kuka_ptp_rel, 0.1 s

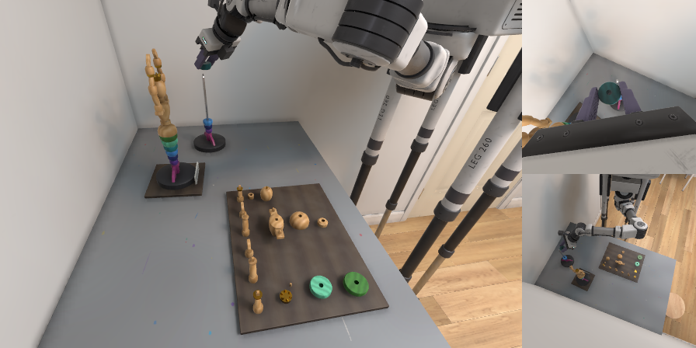R joints -25 109 84 112 93 48 -33, 678 -391 305, 31 -64 -70, -90 -44 1, 37. Torso joints 678. Base. Camera 867 400 495, -35 -72 -60, -91 42 3

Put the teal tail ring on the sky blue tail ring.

PTP_REL {A1 1.92, A2 0.16, A3 0.59, A4 -1.31, A5 0.45, A6 0.11, A7 -0.66}
GRIP(30.7)
